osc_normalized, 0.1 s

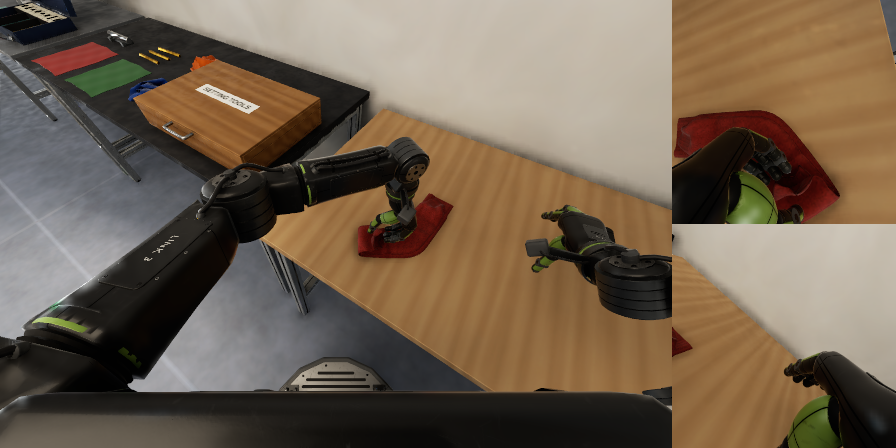R 374 -436 936, 31 -15 -94, 85 -40 35, 96, tips 15 -12 123, 21 105 124, 4 106 125, -12 107 122, -28 105 102. L 444 -113 859, 5 53 -85, 8 84 53, 35, tips 14 -22 124, 21 -72 125, 4 -72 125, -13 -73 122, -28 -75 110. Base. Head 0 54. Camera 95 -4 1389, 58 0 -81, 0 -100 0

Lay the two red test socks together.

[0.000, 0.000, 0.000, 0.000, 0.000, 0.000, -0.99, 0.000, 0.000, 0.000, 0.000, 0.000, 0.000, 0.000, 0.000, 0.000, 0.000, 0.000, 0.000, 0.000, 0.000, 0.000, 0.002, 0.007, 0.019, -0.097, 0.015, -0.003, 0.23, 0.000, 0.000, 0.000, 0.000, 0.000, 0.000, 0.000, 0.000, 0.000, 0.000, 0.000, 0.000, 0.000, 0.000, 0.000, 0.000, 0.000, 0.000, 0.000, 0.000]
